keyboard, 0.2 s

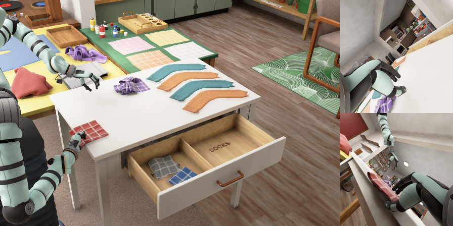R -368 997 1277, 16 64 75, 14 -77 63, 30, tips 13 16 105, 18 59 106, 3 58 105. L -355 886 1559, 42 91 1, -91 42 -4, 23, tips 13 -22 104, 17 -57 106, 3 -57 105. Base. Camera 1853, 1 55 84, 100 -2 0

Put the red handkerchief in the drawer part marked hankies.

R> a1 r1 s2 x9 thumb 0 2 0 index 0 -4 0 middle 0 -3 0
